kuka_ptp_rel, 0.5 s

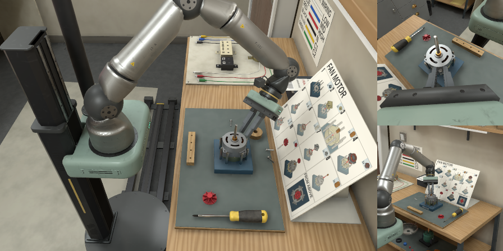R joints -30 42 -29 93 -10 84 144, 478 -14 103, -51 -50 -70, -68 73 -2, 15. Torso joints 470. Base. Camera 342 -717 802, -5 72 -69, 100 5 -2

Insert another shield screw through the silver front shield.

PTP_REL {A1 1.87, A2 -2.98, A3 5.46, A4 0.44, A5 -7.32, A6 -0.74, A7 -22.64}
GRIP(18.0)
